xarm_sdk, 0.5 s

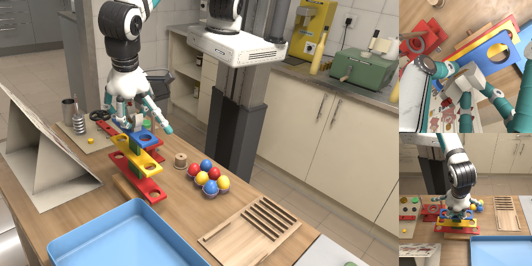R 609 348 271, -13 -13 -98, 98 11 -15, 40, tips 0 -28 146, 112 -36 130, 16 22 147, -16 22 146, -110 -36 132. Base. Camera 876 994 657, -52 -68 -52, -83 56 9
arm.set_servo_cartesian([609.0, 347.9, 271.1, -171.4, 6.5, 97.5])
arm.set_gripper_position(213)
arm.move_thumb(0.0, -28.1, 146.4)
arm.move_index(111.9, -36.2, 130.1)
arm.move_middle(16.3, 22.2, 146.5)
arm.move_ring(-16.3, 22.5, 146.3)
arm.move_little(-110.1, -35.7, 131.7)
base.move(0.0, 0.0, 0.0)

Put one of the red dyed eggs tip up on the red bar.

arm.set_servo_cartesian([601.7, 359.6, 305.8, -171.7, 6.2, 97.4])
arm.set_gripper_position(238)
arm.move_thumb(0.0, -30.1, 146.4)
arm.move_index(112.3, -36.2, 129.7)
arm.move_middle(18.3, 24.2, 146.5)
arm.move_ring(-18.3, 24.5, 146.3)
arm.move_little(-112.8, -36.5, 128.9)
base.move(-0.2, 0.2, 0.0)
